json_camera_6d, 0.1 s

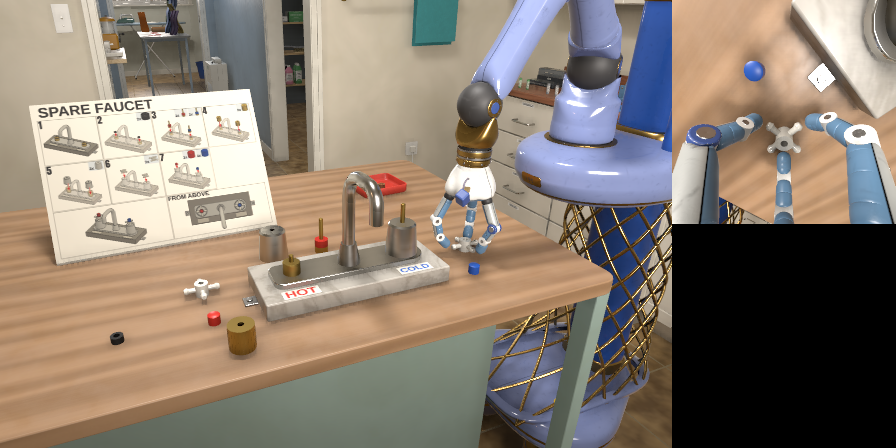R 242 29 958, 0 92 40, -61 -32 73, 55, tips 0 -36 147, 31 18 146, -30 17 147. Base. Camera 1290, -1 -91 -41
{"arm": {"position": [0.242, 0.029, 0.958], "rotation": [-0.794, 0.246, -0.556, -0.609, -0.318, 0.727], "gripper": 0.055, "thumb": [0.000, -0.036, 0.147], "index": [0.031, 0.018, 0.146], "middle": [-0.030, 0.017, 0.147]}, "base": [0.000, 0.000, 0.000]}

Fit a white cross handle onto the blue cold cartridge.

{"arm": {"position": [0.244, 0.037, 0.961], "rotation": [-0.788, 0.249, -0.563, -0.615, -0.316, 0.722], "gripper": 0.057, "thumb": [0.000, -0.037, 0.147], "index": [0.031, 0.019, 0.146], "middle": [-0.031, 0.018, 0.147]}, "base": [0.000, 0.000, 0.000]}
